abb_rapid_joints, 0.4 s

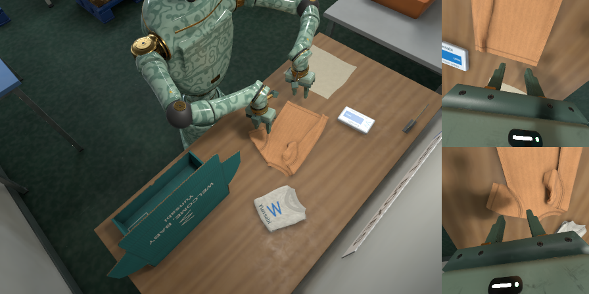R joints 99 24 -101 98 107 -90 1, 508 -71 109, 15 2 -99, 97 21 15, 46. L joints 84 39 -81 105 103 -108 21, 513 172 110, 18 3 -98, -97 -19 -18, 41. Torso joints 297. Base. Camera 898 -588 1128, -39 29 -87, 71 70 -9
T_ROB_R: MoveAbsJ [98.7,23.7,-100.8,98.1,106.8,-90.4,0.9], vmax, fine, tool0;
T_ROB_R: g_MoveTo 45.5;
T_ROB_L: MoveAbsJ [83.6,38.8,-81.5,105.0,102.9,-108.2,20.7], vmax, fine, tool0;
T_ROB_L: g_MoveTo 41.1;
Set_torso [297.0];
Set_base [0.0,0.0,0.0];

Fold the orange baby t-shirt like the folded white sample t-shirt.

T_ROB_R: MoveAbsJ [97.8,22.9,-101.6,98.6,108.1,-90.6,2.1], vmax, fine, tool0;
T_ROB_L: MoveAbsJ [82.6,38.6,-81.9,104.0,104.8,-107.8,20.5], vmax, fine, tool0;
Set_base [0.2,0.1,0.0];
